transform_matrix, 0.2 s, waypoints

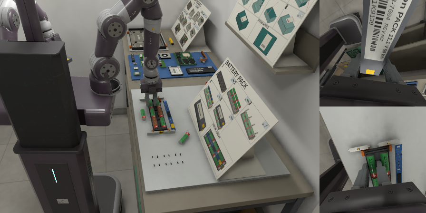R 131 -376 39, 0 -1 -100, 13 -99 1, 24. L 472 132 87, -15 -31 -94, 90 -43 0, 59. Base. Camera -861 -362 781, 79 -4 -61, -3 -100 4
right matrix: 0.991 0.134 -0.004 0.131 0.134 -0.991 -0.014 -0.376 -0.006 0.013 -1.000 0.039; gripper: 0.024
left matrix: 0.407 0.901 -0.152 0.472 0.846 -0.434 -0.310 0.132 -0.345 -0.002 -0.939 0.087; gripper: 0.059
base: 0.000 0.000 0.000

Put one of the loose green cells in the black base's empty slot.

right matrix: 0.991 0.135 0.000 0.122 0.135 -0.991 -0.009 -0.383 -0.001 0.009 -1.000 0.054
left matrix: 0.407 0.901 -0.151 0.472 0.846 -0.434 -0.309 0.132 -0.344 -0.002 -0.939 0.087; gripper: 0.049
